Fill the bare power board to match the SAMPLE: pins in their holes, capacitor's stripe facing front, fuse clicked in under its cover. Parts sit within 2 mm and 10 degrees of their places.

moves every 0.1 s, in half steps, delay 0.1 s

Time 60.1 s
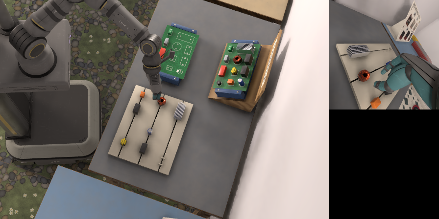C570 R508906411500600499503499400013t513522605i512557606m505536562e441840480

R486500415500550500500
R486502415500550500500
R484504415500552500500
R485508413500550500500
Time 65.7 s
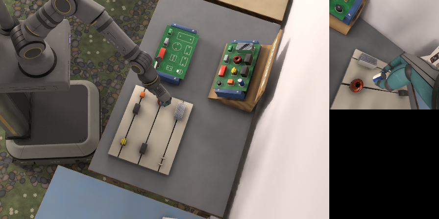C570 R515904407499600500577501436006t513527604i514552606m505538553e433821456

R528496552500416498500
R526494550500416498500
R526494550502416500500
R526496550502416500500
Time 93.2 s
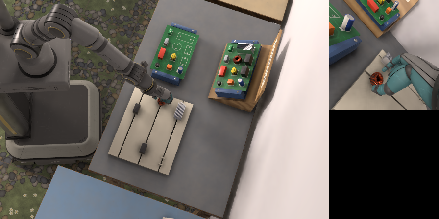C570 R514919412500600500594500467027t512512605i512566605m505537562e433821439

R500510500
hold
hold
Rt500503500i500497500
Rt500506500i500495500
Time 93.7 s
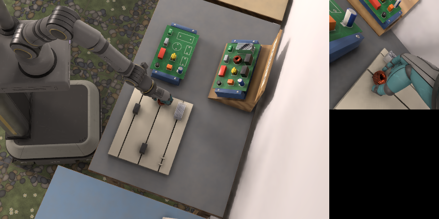C570 R514921412500600500594500467026t512513605i513566605m505537562e433822438

Ri500495500
Rt500505500i500495500
Rt500504500i500495500
Rt500504500i500495500
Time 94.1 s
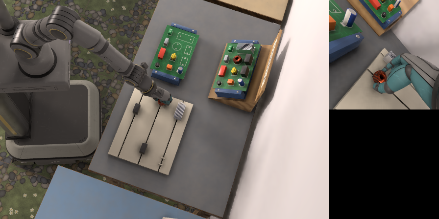C570 R514921412500600500594500467018t512518605i512560606m505537562e433822438

Rt500503499i500497499
Rt501507499i501494499m500500498
R500498500t501509498i501491498m500500497
R500490500
R500478500t501510498i501490498m500500497
R500458502
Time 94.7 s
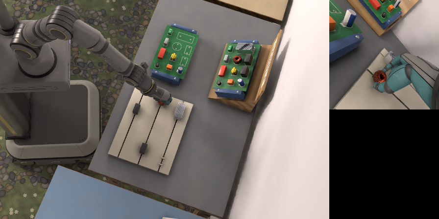C570 R514920412500600500594500467016t513519604i512560605m505537559e433821439

R503438508m500500497
R508420529
R516414553
R524424584m500500498
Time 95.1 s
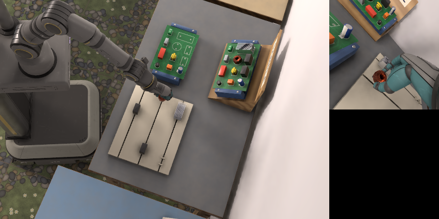C570 R515909416500600500594500467016t513519604i512559605m505537556e428818443

R530440607
R533462621
R534480629m500501498
R536492633
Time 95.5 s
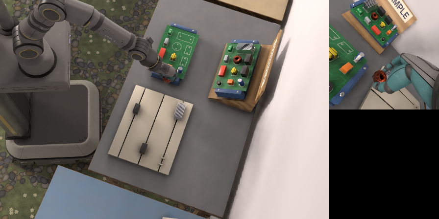C570 R520901433500600500594500467017t513519604i512559605m505537554e427817455

R536498633
R536500633
R536502629
R533514621
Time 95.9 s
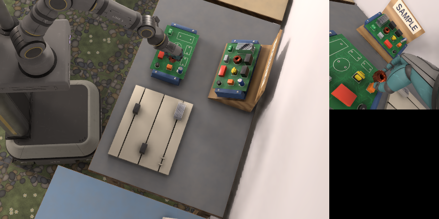C570 R526901455500600500594500466017t513519604i512559605m505538553e429820466

R528528604
R520542576
R512550549
R506546525
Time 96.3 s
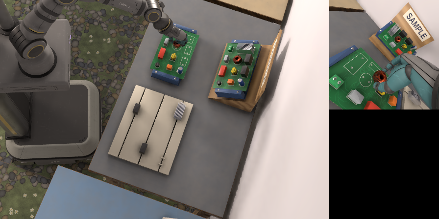C570 R529906469500600500594500466017t513519604i512559605m505538553e433826474

R503536510
hold
R500510498
hold
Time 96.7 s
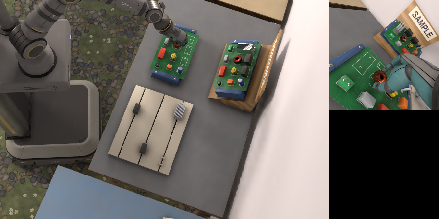C570 R530911471500600500594500467017t513519604i512559605m505538553e434828475

hold
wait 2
R498500498498502502500
R498502498
R498504500
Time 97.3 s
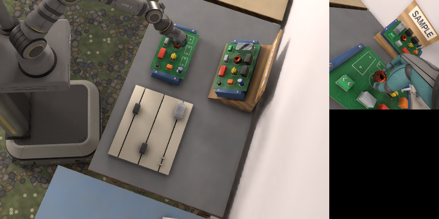C570 R530911470500600499594500466017t513519604i512559605m505538553e434829476

R498506498
R500508498
R500510498t500510498
R500512498
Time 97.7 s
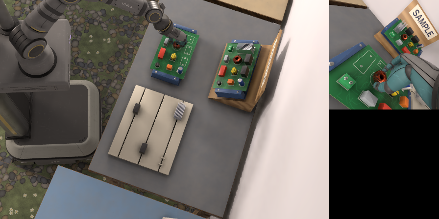C570 R529913470499600499594500466017t513519604i512559605m505538553e435829476

R500510498
hold
hold
R500500498t500507499i501493499
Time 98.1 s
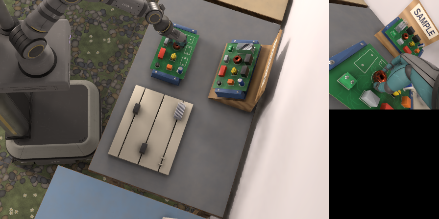C570 R529914470499600499594500466019t512518605i512561605m505538553e435830476

Rt500502500i500497500
Rt500499500i500501500
Rt500499500i500501500
R500498498t500498500i500502500
Rt500498500i500502500
R500494500t500495500i500505500m500500501
R500492500i500504500m500499505
R500484500m500498506
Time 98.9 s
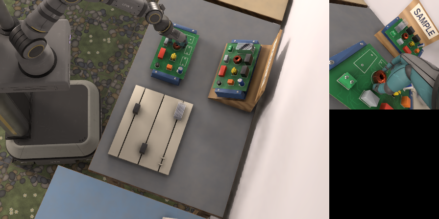C570 R529913470499600499594500466025t512514605i512565605m505538555e435830476

R500476496m500499506
R501462486m500500505
R500452470
R503452438
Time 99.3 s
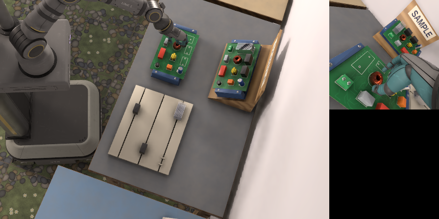C570 R530908469499600499594500466026t512512605i512566605m505536561e433827474

R503464408
R505478382
R504488368
R504494362
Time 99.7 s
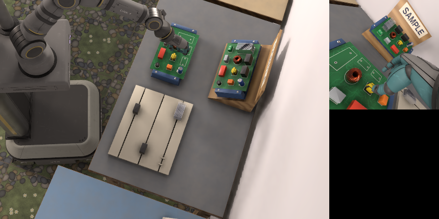C570 R530904453499600499594500466026t512512605i512566605m505537562e434824466

R505498358502498498500
R505500358
R505500358
R505502360
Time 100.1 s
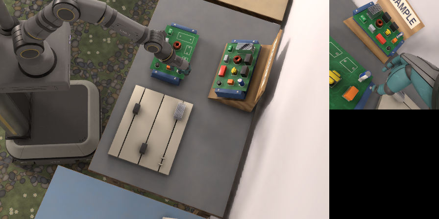C570 R531904431500600500594500467026t512512605i512566605m505537562e436823453

R504508364
R504518374
R502526388
R503534412
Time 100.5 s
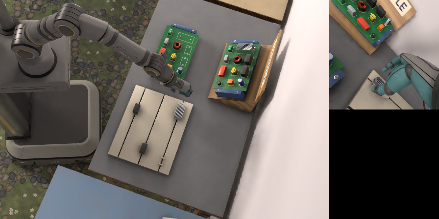C570 R532906410500600500594500467026t512512605i512566605m505537562e439826440

R503540436
R503538464
R501532482
R500520494
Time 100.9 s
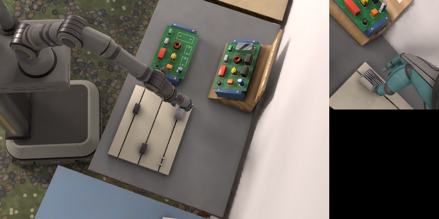C570 R532912402500600500594500467026t512512605i512566605m505537562e441830435

hold
hold
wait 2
R498512500
R498524500
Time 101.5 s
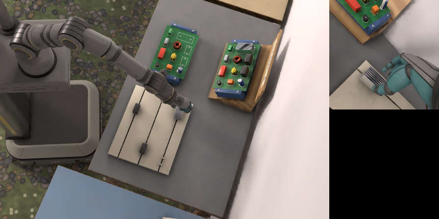C570 R532913402500600500594500467026t512512605i512566605m505537562e441831434

R498534500
R500532500
R500522500
hold
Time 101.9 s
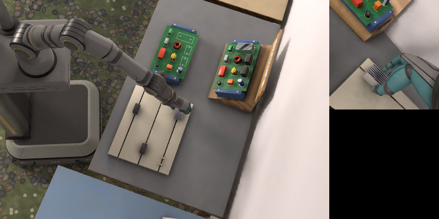C570 R532918402500600500594500467026t512512605i512566605m505537562e443833434

hold
hold
hold
Rt501505500i501495500
hold
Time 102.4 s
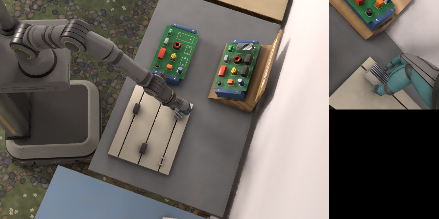C570 R532919402500600500594500467025t512513605i512565605m505537562e443833433

Rt500505500i500495500
Rt500505500i500495500
Rt500505500i500495500
Rt500505500i500494500
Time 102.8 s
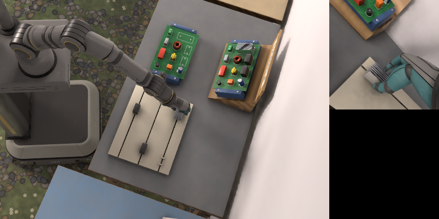C570 R532919402500600500594500467016t513519605i513559606m505537562e443833433

Rt500502499i500497499
Rt501506498i501493498m500500499
Rt501510497i501490497m500500497
Ri501491498
R500494500m500500497
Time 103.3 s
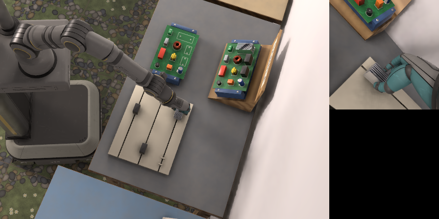C570 R532919402500600500594500467015t513520604i513557605m506537560e443833433

R500482500m500500497
R500464502
R502440506500498500500
R502424520500490500500i501490498m500500497
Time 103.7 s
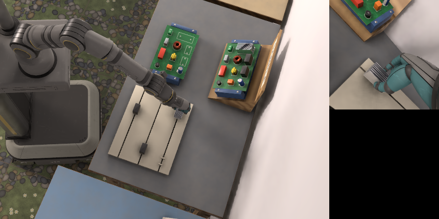C570 R532915402500600500594500467015t513520604i513558605m506537557e442831434

R503416540500476500500
R506424559500464500500
R507440573500454500500m500501498
R506458579500450500500
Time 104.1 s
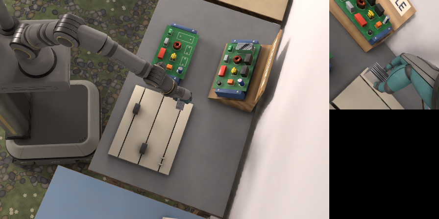C570 R532903410500600500598500482015t513520604i512558605m506537554e437826434

R508472583502448500500
R508482585502448500500
R508490585502450500500
R507496587500450500500
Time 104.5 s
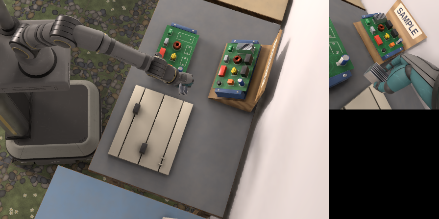C570 R534899423500600500599500510015t513520604i512558605m506538553e436826432

R507498587500450500500
R507498587500448500500
R508498585502448500500
R507498587502450500500t500509498
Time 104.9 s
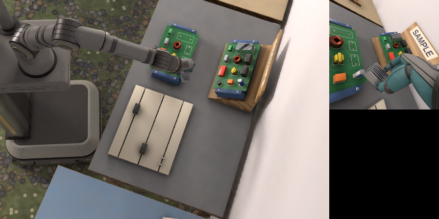C570 R535899437500600500593500538015t513520604i512558605m506538553e437828431

R507498587502450500500
R507500587500450500500
R507500587500448500500
R508500585500448500500
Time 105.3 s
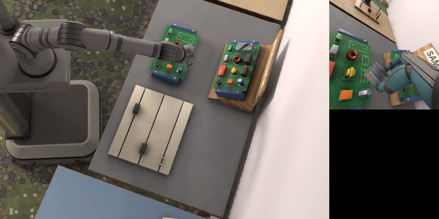C570 R536899451500600500579500562015t513520604i512558605m506538553e441832432

R507500587500448500500
R507500587500450500500
R507500587500450500500
R507506587502450500500
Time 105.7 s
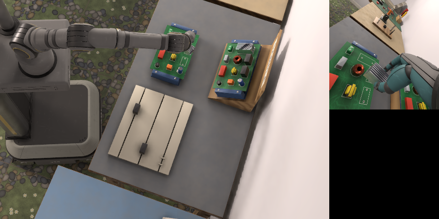C570 R537899465500600499558500581015t513520604i512558605m506538553e448839435

R507516587502452500500
R506532579502458500500
R505546563500470500500
R503550540500482500500
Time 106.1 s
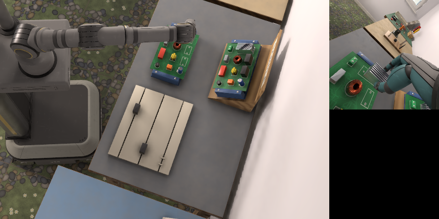C570 R538903478500600500537500593015t513520604i512558605m506538553e454850442

R502544520
R501530508
R500516502
Rt499509498i502490497
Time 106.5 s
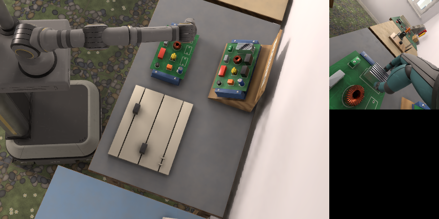C570 R539909481500600500534500594015t513520604i512558605m506538553e456854444

hold
hold
hold
R500500498502504500500
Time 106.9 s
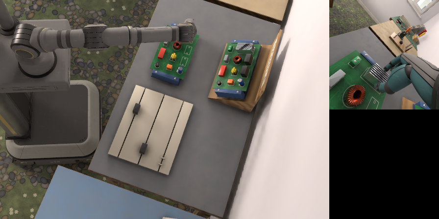C570 R539910481500600500534500594015t511520604i513557605m506538553e456854444

R498500498504508500500
R498502500
R500502500t502509499
R500506500
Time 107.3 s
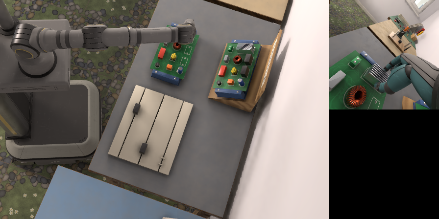C570 R538910481500600502537498593016t511519604i513557605m506538553e455852443

R500508500
R500512498
R500512498
R500510498
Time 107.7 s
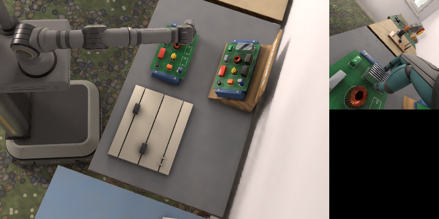C570 R538912481500600502537498593016t512519605i513557605m506538553e455853443

hold
R498502500
hold
hold
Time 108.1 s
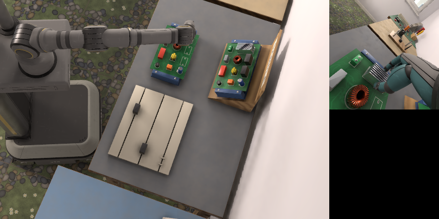C570 R538912481500600502537498593016t512519605i513557605m506538553e455853443

hold
Rt501505499i500496499
R500498498t501500500i500499500
Rt500499500i500501500
Rt500498500i500501500
Rt500498500i500502500
Rt500497500i500503500
R500496500t500496500i500505500m500499503
R500490500t501497500m500500505
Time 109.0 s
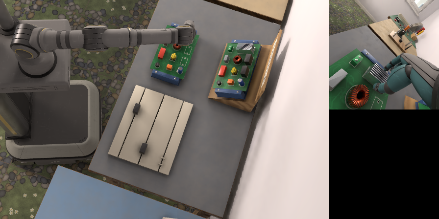C570 R538912481500600502537498593021t512516605i513561605m506538553e455853442

R500482500i500503500m500500505
R498472496m500500505
R489464483500502500500m500499504
R479460464502504500500m500499504
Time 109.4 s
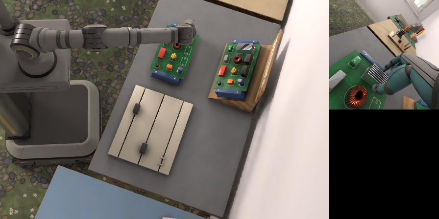C570 R538909481500600502537498593025t513513605i513564605m506537559e455852442

R462464439502516500500
R450476422500528500500
R444486416500540500500
R444494416498546500500
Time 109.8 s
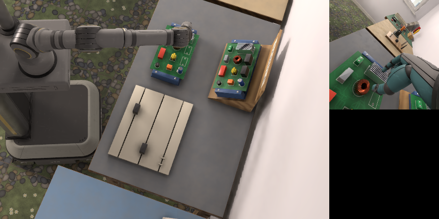C570 R533904472500600502546498589025t513513605i513565605m506536562e447838433

R448498420500550502500
R450500422498550502500
R450500422500550502500
R450500422500550502500
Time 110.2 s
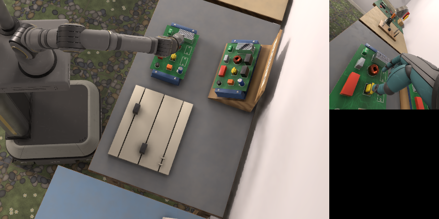C570 R525904459501600502568498574025t513513605i513565605m506536562e435827429

R452500422500550502500
R452500422498550502500
R452500424498550502500
R452500424498550500500
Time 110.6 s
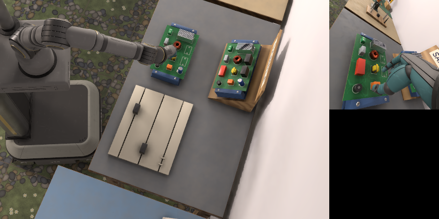C570 R517904446501600501585499552025t513513605i513565605m506536562e426819429

R452500422500550500500
R452500422500548500500
R452500422500548502500
R452500424500550502500
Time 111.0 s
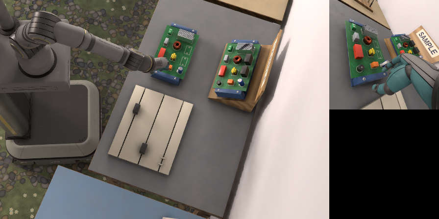C570 R509904434501600501596498527025t513513605i513565605m506536562e418815432

R452500424500550502500
R452502424498550502500
R452504422498550502500
R452506422498550502500
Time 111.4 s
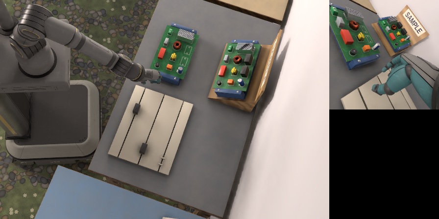C570 R501904422501600501600499500025t513513605i513565605m506536562e413812435

R452512422500548502500
R452520422500546500500
R457530431500536500500
R464540443500524500500
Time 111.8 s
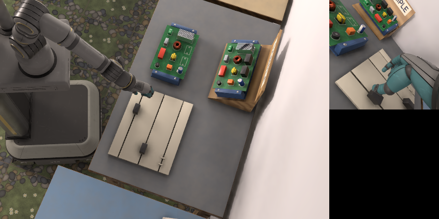C570 R494906410500600501597500474025t513513605i513565605m506536562e411811437

R477540462
R488536479
hold
hold
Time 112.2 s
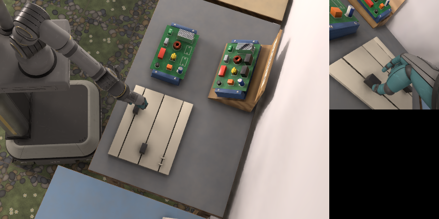C570 R490912404500600501594500467025t513513605i513565605m506536562e412812433

hold
R500500500
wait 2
R500514500t500502500i500498500
R500526500t500505500i500496500m500500499
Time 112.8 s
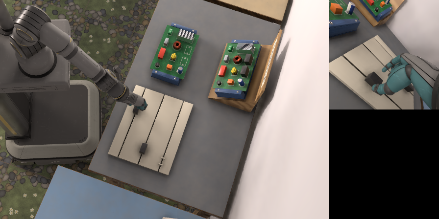C570 R490913404500600500594500467024t513513605i513565605m506536562e412812432

R500536500t500503500i500499500m499500500
R500532500t500502500i500499500
R502522500t500506499i500494499m500500499
Rt500501500i500499500m500501500
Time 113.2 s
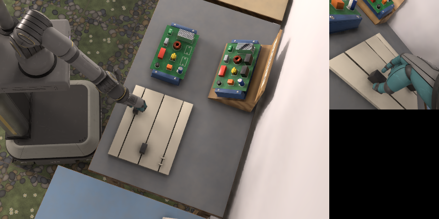C570 R490918404500600500594500467020t513517605i513562605m505536562e414814428

Rt500505499i500496500m500500499
R500500500t500499500i500501500m500500501
Ri500501500
hold
hold
